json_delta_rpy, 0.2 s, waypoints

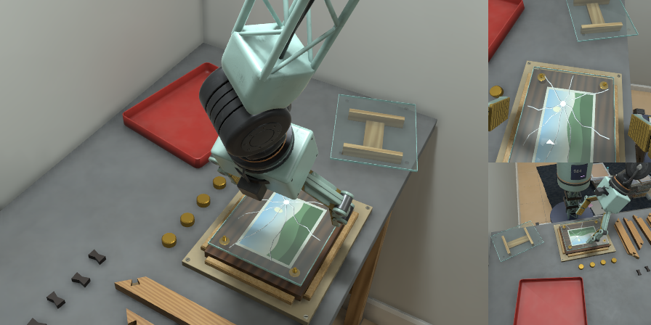R 720 -141 96, 1 -49 -87, -100 0 -1, 176. Camera 456 507 808, 35 -65 -68, -87 -49 2

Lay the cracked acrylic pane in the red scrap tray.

{"arm": {"position": {"x": -0.6, "y": -0.2, "z": -1.5}, "rotation": {"roll": -0.7, "pitch": 0.7, "yaw": -0.1}}}
